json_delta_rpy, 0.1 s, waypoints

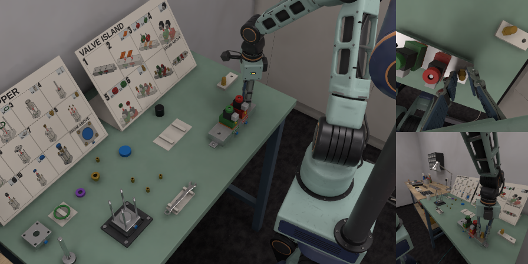R 363 -275 61, 0 0 -100, 51 -86 1, 26. Base. Camera 8 765 1115, 31 -59 -75, -89 -46 0

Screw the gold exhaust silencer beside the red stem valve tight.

{"arm": {"position": {"x": -0.8, "y": 0.1, "z": -0.7}, "rotation": {"roll": 0.0, "pitch": 0.0, "yaw": 40.0}}, "base": {"forward": 0.5, "left": 0.0, "turn_left": 0.0}}
